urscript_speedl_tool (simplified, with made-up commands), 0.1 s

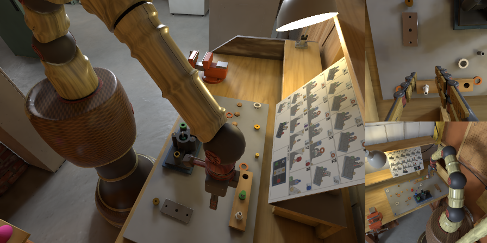R 52 607 235, -1 100 1, 34 -1 94, 44. Base. Camera 1522, -6 74 67, 100 8 0

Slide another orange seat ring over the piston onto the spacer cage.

speedl(in_tool([-0.146, -0.165, 0.092, 0.00, 0.00, 0.00]), a=5)
rq_move(171)
set_base([0.000, 0.000, 0.00])
